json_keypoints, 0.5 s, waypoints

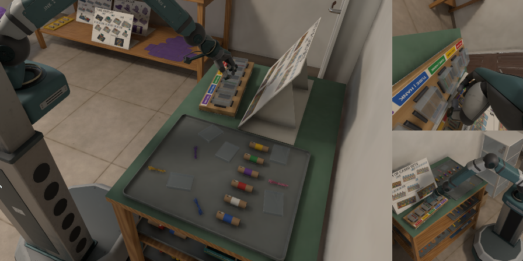R 500 -537 75, -15 -61 -78, 99 -9 -12, 11, tips 17 29 107, 17 65 108, 7 44 71. Base. Camera -452 -772 694, 68 28 -68, 38 -93 0
{"arm": {"points": [518.1, -464.0, 167.9, 484.5, -535.9, 76.6, 515.1, -538.8, 72.9], "thumb": [17.3, 28.5, 106.9], "index": [17.4, 65.4, 108.0], "middle": [6.7, 43.7, 70.5]}, "base": [0.0, 0.0, 0.000]}

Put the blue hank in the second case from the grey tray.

{"arm": {"points": [338.5, -535.0, 190.5, 290.3, -575.1, 87.1, 315.7, -590.6, 85.6], "thumb": [17.3, 28.5, 106.6], "index": [17.5, 63.7, 107.9], "middle": [5.7, 43.3, 73.9]}}
